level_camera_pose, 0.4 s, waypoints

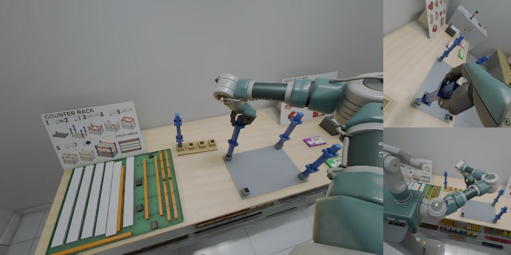R 207 459 469, -1 100 2, 97 1 23, 32, tips 15 22 124, 24 69 126, 5 69 125, -10 42 56, -22 42 51. Base. Head -15 46. Camera 1606, 0 72 69, 100 0 0
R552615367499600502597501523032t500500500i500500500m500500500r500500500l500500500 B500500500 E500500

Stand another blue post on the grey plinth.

R552617367499600502597501523017t504540485i497478493m500481492l501499501
